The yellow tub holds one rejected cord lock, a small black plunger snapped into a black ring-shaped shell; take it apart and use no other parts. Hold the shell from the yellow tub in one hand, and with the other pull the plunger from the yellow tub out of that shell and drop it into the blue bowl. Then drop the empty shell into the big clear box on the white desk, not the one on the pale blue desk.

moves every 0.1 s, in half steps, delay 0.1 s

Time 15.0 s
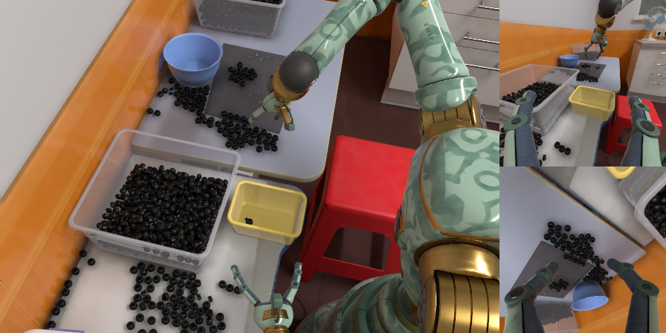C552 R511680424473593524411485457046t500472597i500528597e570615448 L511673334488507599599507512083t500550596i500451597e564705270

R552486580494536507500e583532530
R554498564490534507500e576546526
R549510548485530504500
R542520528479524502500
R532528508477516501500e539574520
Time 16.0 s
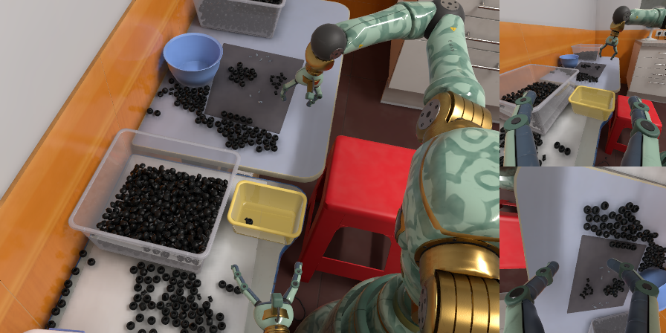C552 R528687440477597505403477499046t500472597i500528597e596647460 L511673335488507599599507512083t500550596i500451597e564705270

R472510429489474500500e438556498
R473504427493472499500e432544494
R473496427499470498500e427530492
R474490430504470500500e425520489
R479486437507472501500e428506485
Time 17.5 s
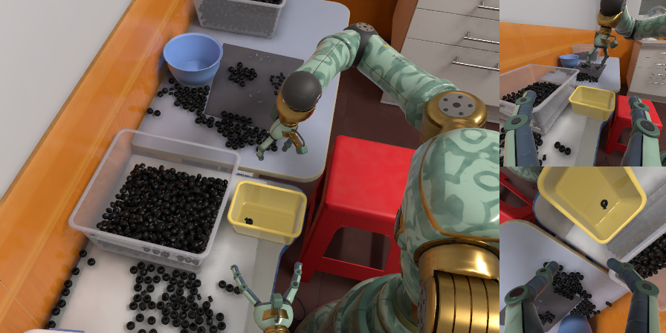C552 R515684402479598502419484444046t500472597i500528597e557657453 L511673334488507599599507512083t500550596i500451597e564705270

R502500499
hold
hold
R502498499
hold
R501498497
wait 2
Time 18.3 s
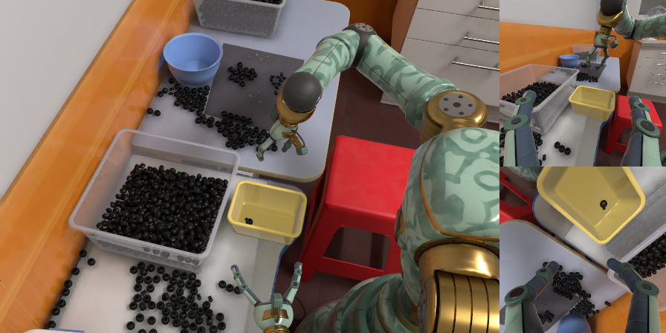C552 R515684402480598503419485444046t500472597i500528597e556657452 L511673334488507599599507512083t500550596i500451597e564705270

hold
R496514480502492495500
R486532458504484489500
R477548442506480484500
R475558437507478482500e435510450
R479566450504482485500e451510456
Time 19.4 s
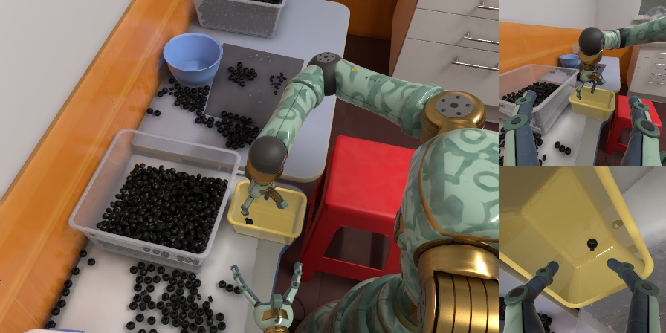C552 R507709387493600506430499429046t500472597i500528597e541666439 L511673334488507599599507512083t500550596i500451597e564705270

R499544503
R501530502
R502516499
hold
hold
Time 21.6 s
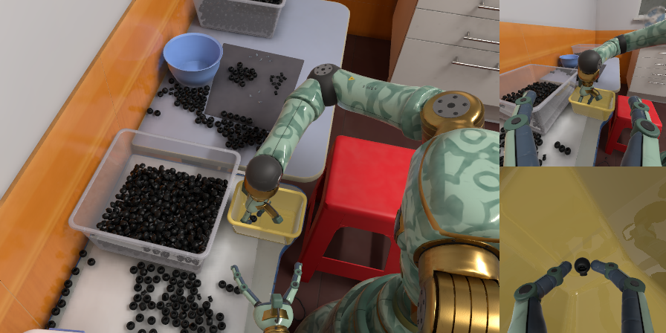C552 R507720387493600506430499429016t500485595i500512595e542671438 L511673334488507599599507512083t500550596i500451597e564705270

hold
Rt500498501
hold
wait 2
Rt500505500i500495500
hold
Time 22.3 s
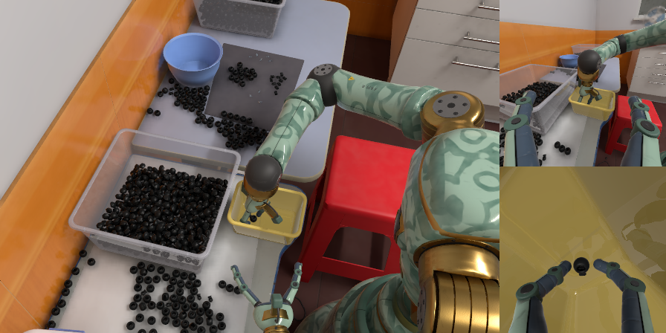C552 R506720387493600506430499429021t500484596i500515597e542671438 L511673334488507599599507512083t500550596i500451597e564705270

Rt500505500i500495500
R502500499t500505500i500495500
Rt500503499i500494498
Rt500507496i500487494
Rt500508496i500486493
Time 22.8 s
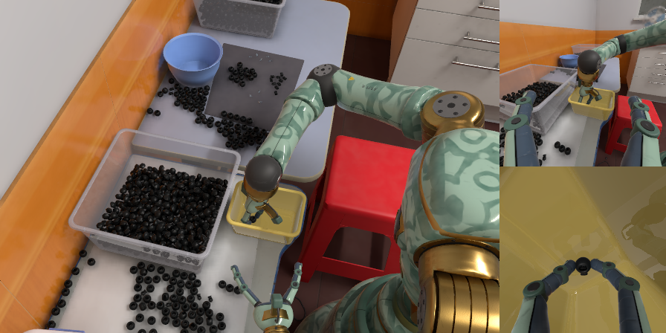C552 R506720386493600506430499429013t500488597i500512597e542671438 L511673334488507599599507512083t500550596i500451597e564705270

Rt500510496
R503498501i500488495
hold
Rt500509497
R502496499 L501498502499500498500t500496500i500506500
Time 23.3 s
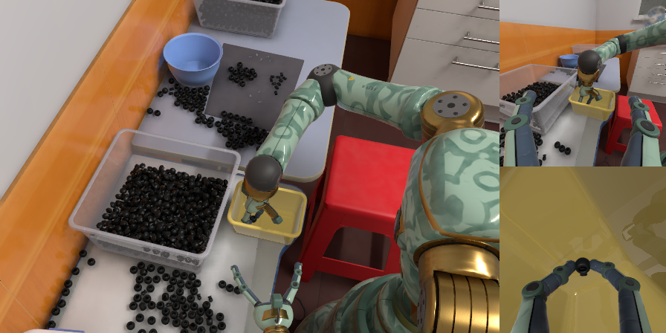C552 R507720387493600506430499429011t500489596i500511596e542671438 L511673334488507599599507512083t500550596i500451597e564705270

R503478501 L496494511497498484500t500488500i500512500
R503456501 L490488522494494466500t500488500i500512500
R502434499 L486482534489492450500t500490500i500511500
R502420499500502500500 L487480540487490440500t500493500i500511500
R503410501494514501500 L492478543488486436500t500495500i500511500
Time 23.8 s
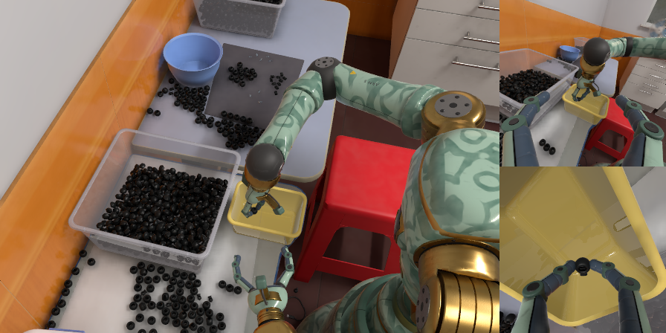C552 R507710386493600506430499429011t500489596i500511596e541667438 L508670340487516598597480516060t500536597i500465597e557701267

R507410501484530503500 L499478544487482434500t500495500i500511500
R510428502476548504500 L507478547489480433500t500495500i500511500e429464511
R510448502468562503500 L513478546489478433500t500493500i500510500e429474528
R512458502465568500500 L522476547487474434500t500492500i500506500e428478540
R512460502464568498500 L528478549488472436500t500492500i500504500e429478548
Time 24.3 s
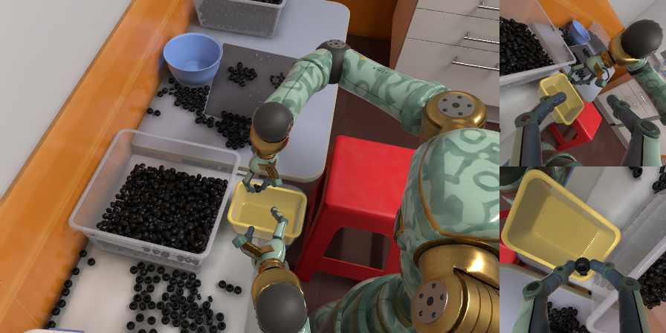C552 R508691386490599489408487463011t500489596i500511596e544660443 L509665352486535593564432536036t500527597i500481597e538690267

R512460502465564493500 L529486553489474444500t500496499i500507498e434484559
R512462502466562491500 L528496555490476452500t500497500i500502500e446520597
R511462500464562487500 L520512557495482467500t500493498i500509497e473548614
R511462500463560485500 L507524556497490484500t500482494i500522490e494544587
R509468501470550485500 L499532553t500497500i500497500
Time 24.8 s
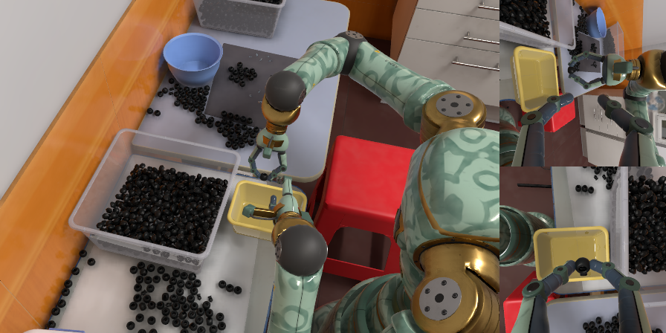C552 R510681386485592465403493525011t500489596i500511596e552660449 L514665367485548586523417550018t500517596i500489595e523692287

R508476499477536488500 L495534550499500498500i500491503e511528545
R506486498486520493500 L495532544e519534549
L496526537e522534547
R502498499 L497516523e516522532
hold
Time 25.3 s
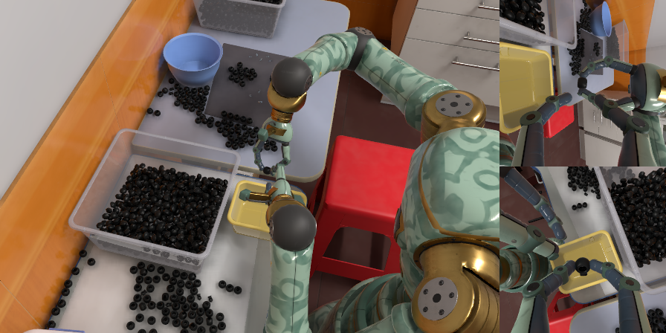C552 R511677386482588455412506547011t500489596i500511596e556659452 L513673379486549586521417551021t500516596i500484597e526700301

L502500499
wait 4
L503498497
hold
L501498497
hold
hold
L501504508e508510518
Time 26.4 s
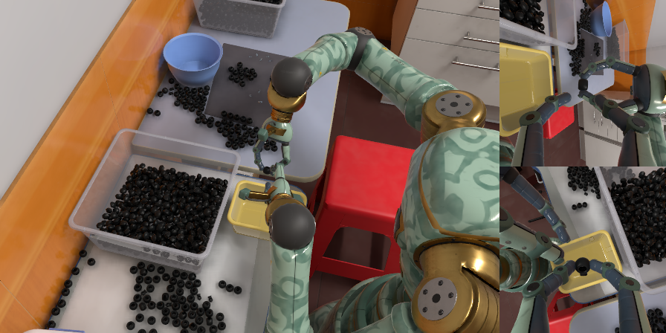C552 R511677386482588455412506546011t500489596i500511596e556659452 L512674379486549586521417551021t500516596i500484597e527701303

L500510520e515518535
L500510524500498500500e516518537
L500510520e514512529
L500508515e514510522
L498506512e511508521
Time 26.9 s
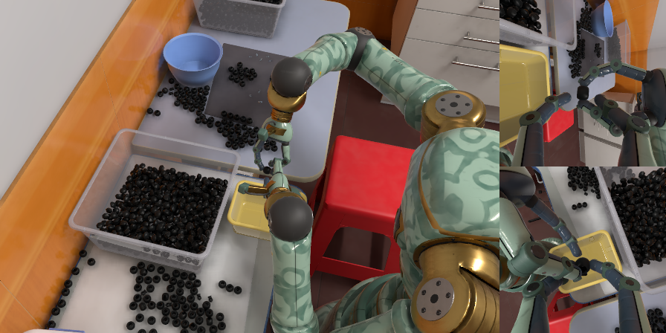C552 R511676386482588455412506546011t500489596i500511596e556659452 L512676384485549586521417552021t500516596i500484597e530704309

hold
L501500502
hold
Lt500495500i500505500
hold
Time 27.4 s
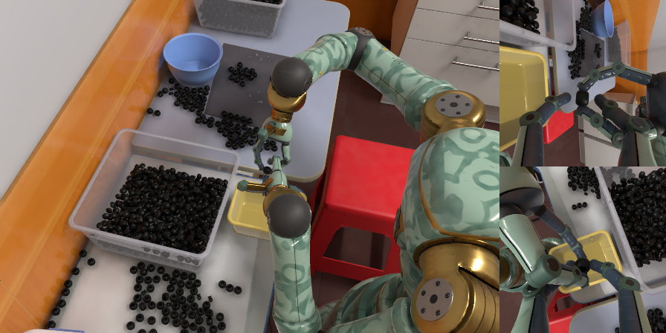C552 R511677386482588455412506546011t500489596i500511596e556659452 L511677385485549586521417552021t500516596i500484597e532705312

Lt500495500i500506500
Lt500495500i500506500
Lt500495500i500506500
Lt500495500i500501499
Lt500497499i500507497
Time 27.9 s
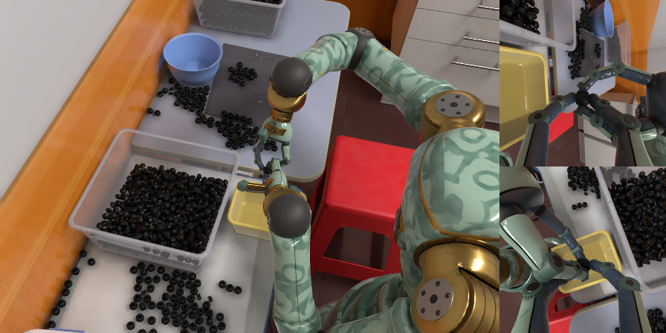C552 R511677386482588455412506546011t500489596i500511596e556659452 L511677385485549586521417552009t500510597i500490598e532705312

Lt500493496i500513493
Lt500491495i500517492
Li500515493
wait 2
Rt500508497i500490497
Rt500496502i500502502
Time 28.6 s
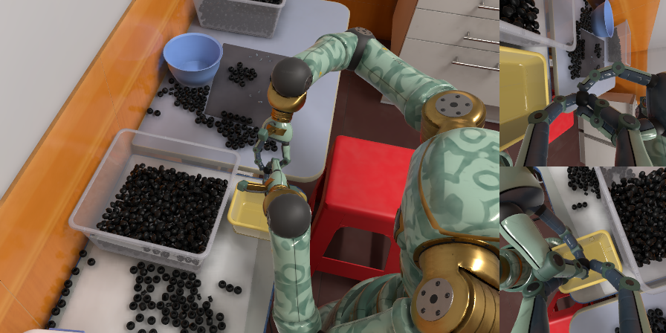C552 R511677386482588455412506546011t500489596i500511596e556659452 L511677385485549586521417552005t500508596i500492596e532705312

Rt500479504i500519504
Rt500468502i500534501
Rt500470498i500532498
Rt500482496i500523496
Rt500489497
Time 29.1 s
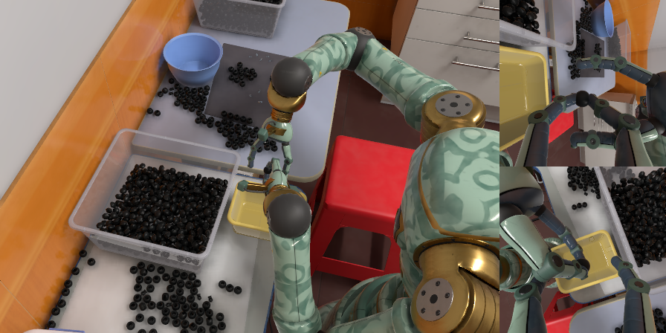C552 R511677386482588455412506546067t500460600i500538600e556659452 L511677385485549586521417552005t500508596i500492596e532705312

hold
hold
R502498499498502501500t500508499i500490497 L501498497502500499500
R503496501494502502500t500513496i500488496 L501498497504500498500
R503494503491500504500i500489494 L501500497505500496500
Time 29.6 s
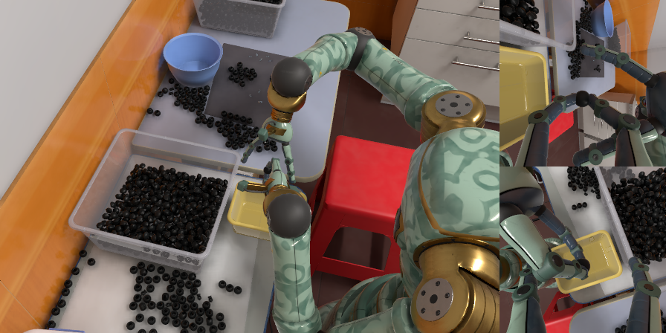C552 R511676387482587455412506547083t500451597i500546597e557659452 L511677385485549586521417551005t500508596i500492596e532706312

R503496503485500506500t500509493i500488490 L501500497508498494500
R503496503482500508500t500512491i500489491 L501500497512498493500
R503498503478500509500t500512492i500490493 L503500497513498490500
R503502503473502509500t500509495i500491497 L503502497514498487500
R506508504472502510500t500506498i500490499 L503506497516498487500
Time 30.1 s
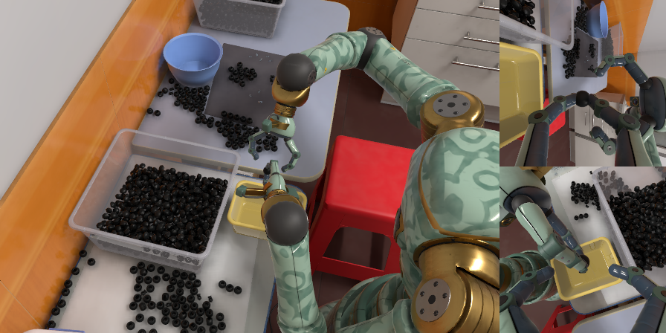C552 R512676388477579443412507546044t500472587i500526586e563661455 L511677385487543590515412544005t500508596i500492596e536708312

R508514503470502511500t500511499i500491500 L503514497518496486500
R507518501468502512500t500512498i500498499 L503518497518496486500
R507522501466502512500t500505500i500497500 L503522497520496485500
R507526501466504512500t500499500i500496500 L505524496520498485500
R507530501466504512500t500498501 L504526494520498485500
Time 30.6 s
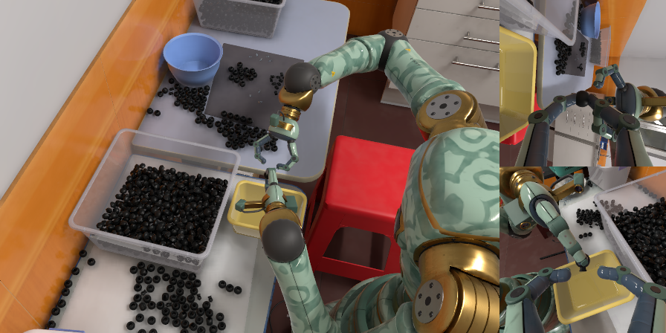C552 R513680388469556423411512545021t500485584i500517584e576664458 L512681385489529595501404529005t500508596i500492596e546713310

R507532501466504512500t500501500 L504528494518496486500
R507532501468506512500t500501500i500499500 L504528494518496486500
R506530499470506511500t500503499i500495498 L505528496518498486500
R506530498474506511500t500503500i500499500 L505526496517498488500
R506528498478504509500t500502499i500497499 L505524496513498490500t500491496i500513495
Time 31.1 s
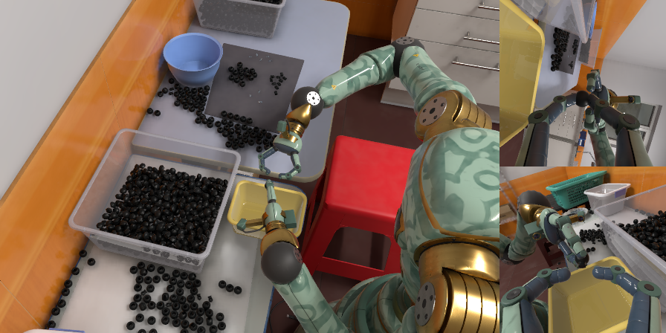C552 R514688389461527412412517545017t500485584i500513584e586669458 L513689384489514598488402513005t500508596i500492596e558717307

R506524498480504509500t500501501i500502501 L503520497511498491500
R506520498483504507500 L503516497509498492500
R506514498489502505500 L503512497507498495500
R504508498493502503500 L503506497506500498500
L501504497
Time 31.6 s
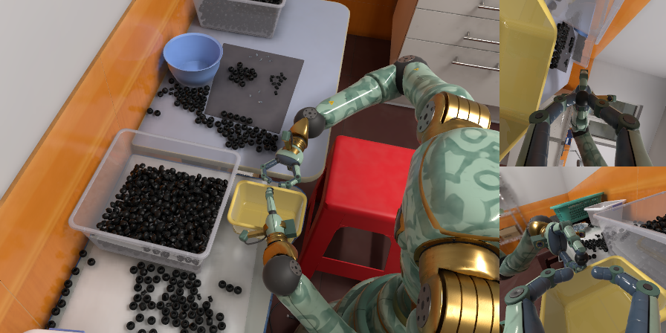C552 R515694389456509411413519545015t500487585i500512585e590678455 L513694384488505599480402503005t500508596i500492597e564718306

L501500497
hold
hold
R499498492e497514493 Lt500489494i500517491
R496498486e493518490 Lt500484491i500523486
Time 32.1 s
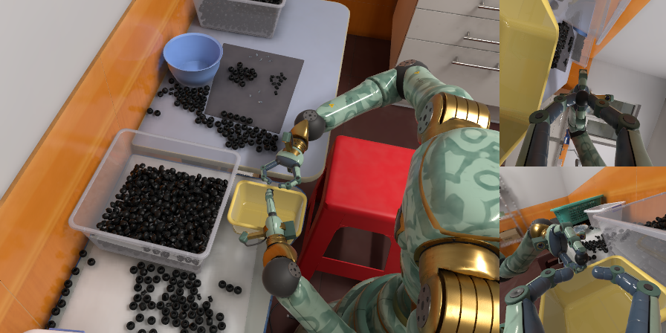C552 R515694389455508411413519545015t500487585i500513585e591680454 L513694383489504599479402501005t500508596i500492597e565718306

R497498482e492516492 Lt500484490i500524485
R497498484e491514493
R498498490
R500498496
Lt500488494i500521489
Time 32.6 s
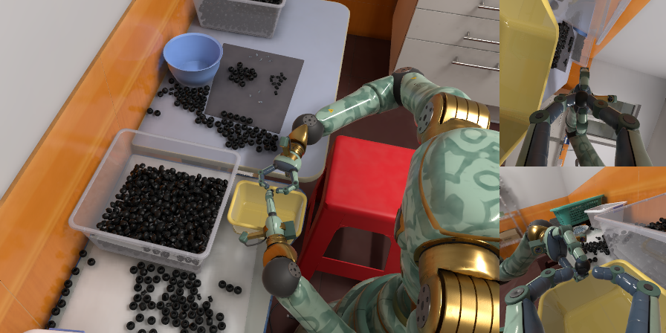C552 R514694386455508411413519545015t500487585i500513585e589684452 L513694383489504599479402501003t500506595i500492596e565718306

Rt500505500i500495500 Lt500493497i500514494
Lt500495498i500511495
Rt500505500i500495500 Li500512495
Rt500504500i500495500 Lt500493497
Ri500495500
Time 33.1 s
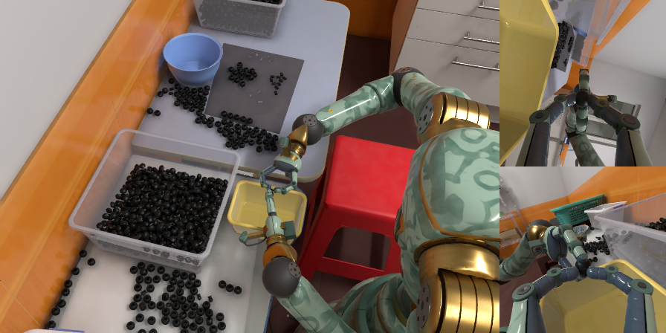C552 R514694386455508411413519545006t500492585i500508585e589684452 L513694383489504599479402501005t500508596i500492597e565718306

Rt500500498i500497498
Rt500502496i500494495
hold
Rt500505497i500493496
Rt500506497i500492496
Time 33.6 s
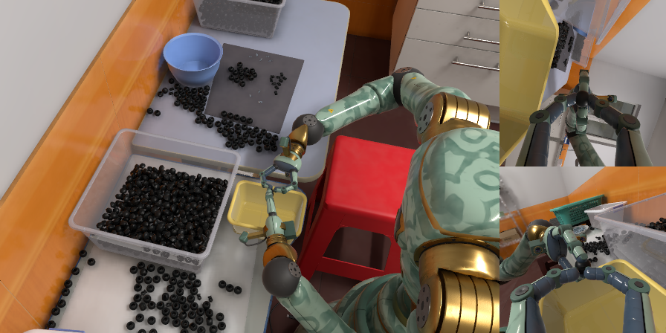C552 R514694386455508411413519545004t500492584i500506584e589684452 L513694383489504599479402502005t500508596i500492597e565718306

Ri500491495
R503498501t500507496i500490494
R503498503i500489493
Rt500508495i500488492
Rt500509494i500487490
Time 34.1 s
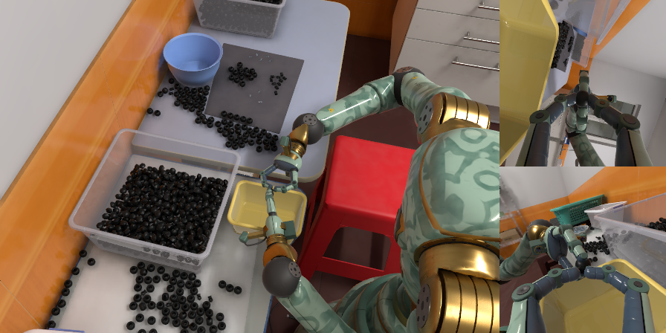C552 R514694386455508411413519545003t500492585i500506585e590684452 L513694384489504599479402502005t500508596i500492597e565718306

Ri500486489
Rt500510493i500485488
Lt500491496i500514493
Lt500489495i500516492
Li500517491
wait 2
R503498501t500509494i500486490e504508494
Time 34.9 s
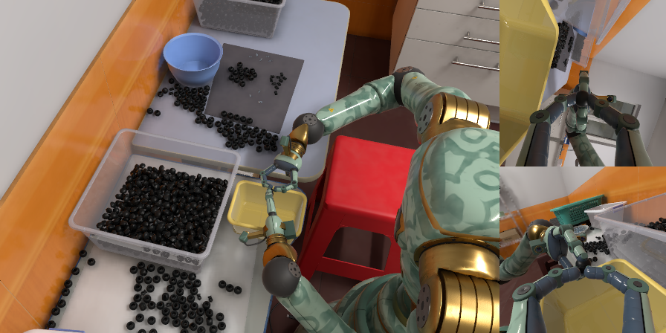C552 R514694386455508411413519545003t500493585i500506585e590684452 L513694384489504599479402501004t500508596i500492597e565718306

Rt500507495i500488491e506512493
Ri500489492 Lt500488494i500518490
Rt500506496i500490493 Lt500485492i500521487
Ri500491493 Lt500483490i500524484
Rt500505496 Lt500481488i500527481
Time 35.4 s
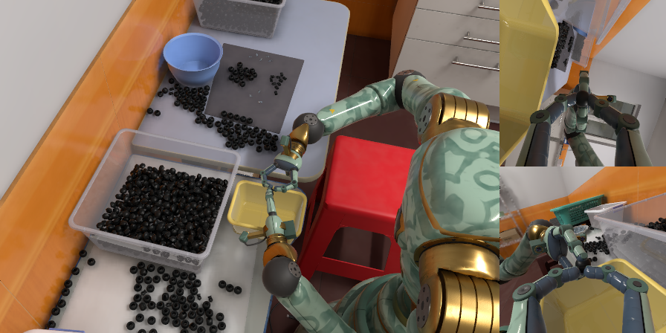C552 R514694386455508411413519545003t500492585i500506586e590685452 L513694384489504599479402501004t500508596i500493597e565718306

Lt500480486i500529478
Ri500492494 Lt500478484i500531474
Rt500505497
Lt500479486
Lt500483489i500528480
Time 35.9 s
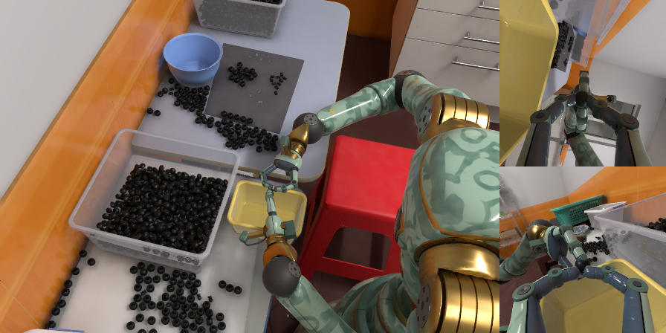C552 R514694386455508411413519545003t500492586i500506586e590685452 L513694384489504599479402501002t500506595i500493596e565718306

Lt500489495i500519489
Ri500496498 Lt500492496i500516492
R504500498
R506498504t500501499i500499500 Lt500490495
R508498508499500498500t500497499i500505501e507502497
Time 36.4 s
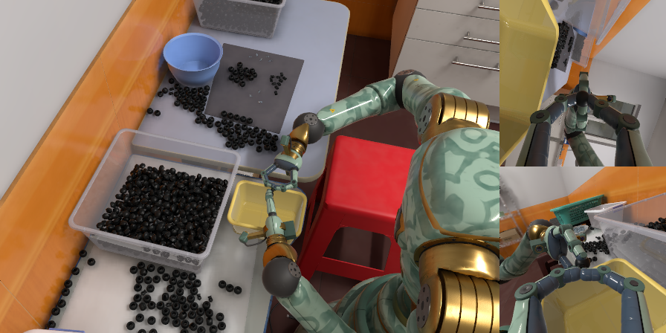C552 R514694387455508411413519545000t500494584i500502583e591685452 L513694383489504599479402501004t500508595i500493597e565718306

R504498505492502482500t500494500i500509501e507508495
R502498499482504462500i500509501e502510495 L501498497
R500496496473504448500i500506501 L500496496
R500496496468504440500t500498500
R500496496464506431500 L500496496
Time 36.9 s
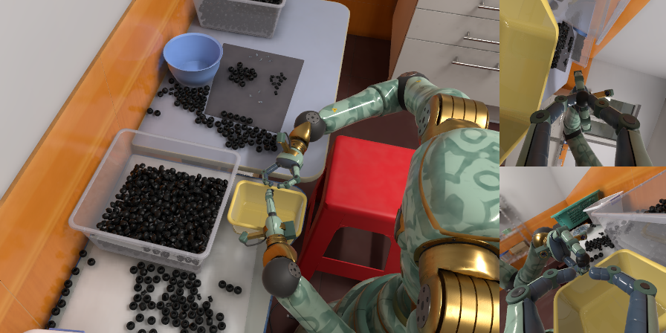C552 R515694388455508411422545543011t500489584i500511584e592685451 L513694383489504599479402501004t500507595i500493597e564718306

R500496496461506425500 L502496495
R500496496463506424500 L502496495
R501496497463506424500 L500496496
R501496497462508427500 L500494496
R500496496464506433500
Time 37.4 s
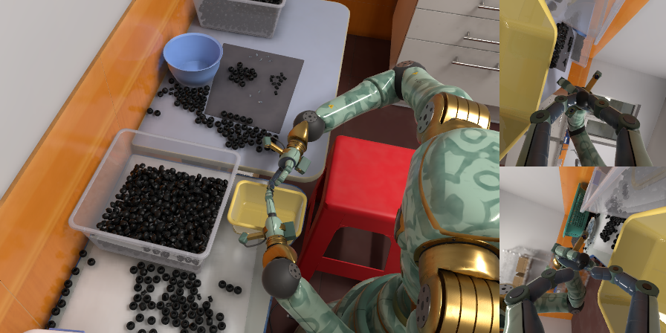C552 R515693387456508411473594522013t500488584i500512585e589680454 L513693382489504599479402501004t500507595i500493597e564718306

R500496496471504443500
R501498497478504455500 L500498496
R501498497486502473500
hold
hold
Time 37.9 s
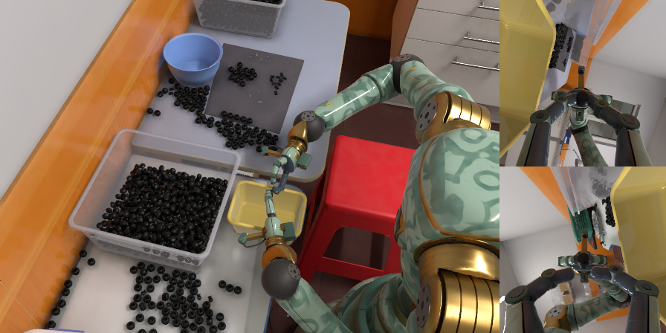C552 R515693387456508411518598499013t500488584i500512585e588677455 L513693382489504599479402502004t500507595i500493597e564718305

hold
R501498493
R501498487
R500500485
R498500486
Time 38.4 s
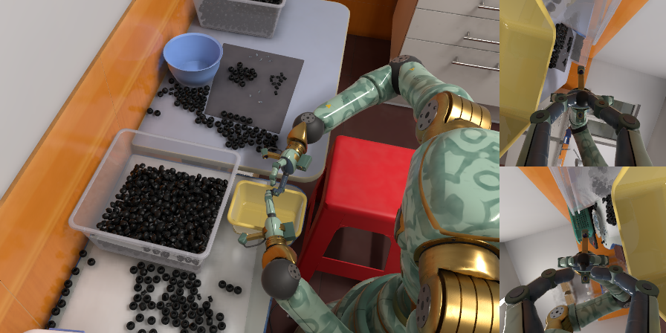C552 R514693385456507411520598498013t500488584i500512585e587678455 L513693382489504599479402501004t500507595i500493597e564718305

hold
hold
hold
Rt500505500i500495500
hold
Rt500505500i500495500
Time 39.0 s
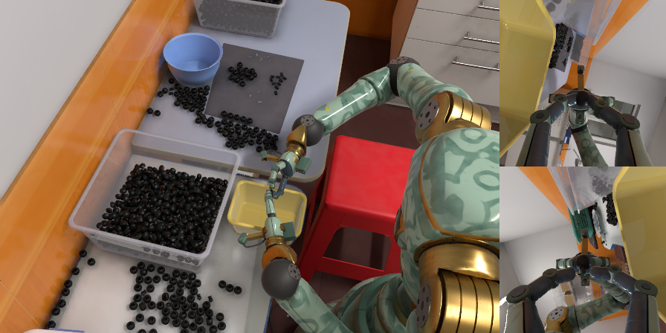C552 R514693384456507411520598498009t500490584i500510585e586679455 L513693382489504599479402501004t500507595i500493597e564718305

Rt500503500i500495500
Rt500503500i500495500
Rt500500499i500498498
Rt500502498i500494496
Rt500502497i500494495
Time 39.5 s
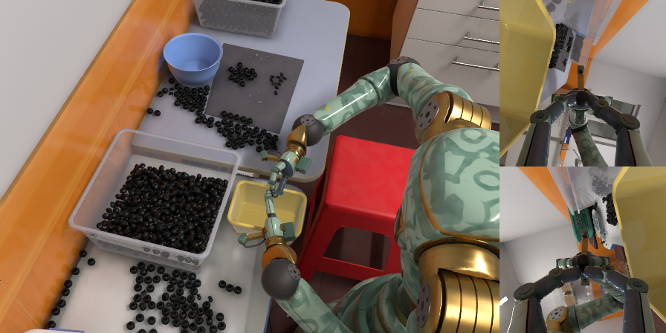C552 R514693384456507411520598498002t500493584i500506585e586679455 L513693382489504599479402501004t500508595i500493597e564718305

R501498497t500505497i500492496 L502498499
Ri500492495
Rt500506497i500491495
Rt500506496i500490493
Rt500507496i500489493
R504498505t500508495i500488492 L494500481
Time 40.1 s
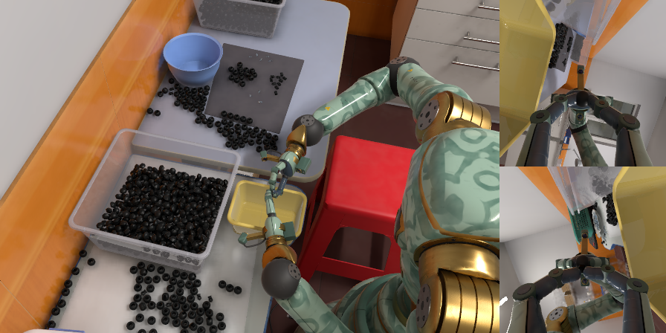C552 R514693384456507411520598498002t500493584i500506585e586679455 L513693382489504599479402501004t500508595i500493597e564718306

R511498515t500508494i500487491 L479502450
R512496519t500507495i500488491 L474502446
L487500469
Rt500508495i500487491
Ri500487490
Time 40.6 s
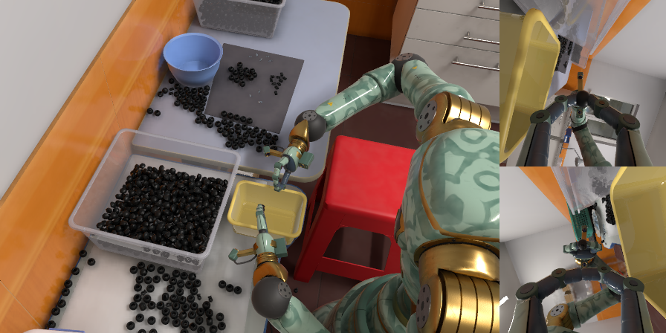C552 R515692387456507411520598498000t500496583i500503583e588677456 L509693374489504599479402501004t500508596i500493597e562717300

Rt500508494
Rt500509494
Rt500507496i500489493
Rt500502499i500496498
Rt500501499i500497498
hold
Rt500501499
hold
Ri500498498
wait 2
Rt500500499i500499499 L503498503
Rt500496500i500504500 L507498510
R501498497t500493501i500509501 L511498515
R499500494t500493501i500509501 L512498517
